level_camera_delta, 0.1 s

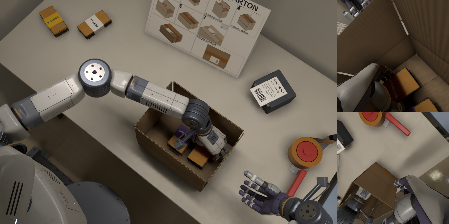R 230 1070 165, -78 21 60, 17 98 -12, 96, tips 15 -12 123, 21 105 125, 4 106 126, -13 107 122, -28 104 102. L 133 1262 305, -13 99 9, -78 -16 60, 74, tips 15 -2 124, 21 -91 126, 4 -92 125, -13 -92 122, -27 -93 108. Base. Camera 1317, 0 94 33, 100 0 0

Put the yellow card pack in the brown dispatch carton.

R500500500t500500500i500501500m500500500r500500500l500500500 L500498500500500500501t500500500i500500500m500500500r500500500l500500501 B500500500
